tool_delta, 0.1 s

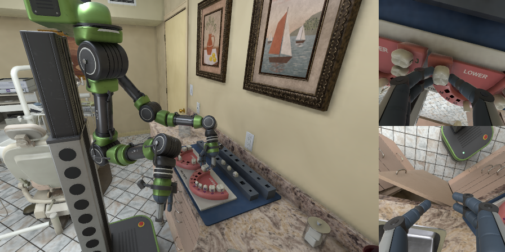R -79 503 446, 0 100 0, 12 0 99, 41, tips 0 -29 146, 12 28 146, -12 28 147. L 94 558 806, -23 97 1, 49 12 -86, 24, tips 0 19 144, 12 -22 146, -12 -22 146. Base. Camera 634, 0 37 93, 100 -1 0

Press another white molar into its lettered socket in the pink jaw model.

R500500500t500500500i500500500m500500499 L503502514500500500485t500477491i500521492m500522492 B500500500
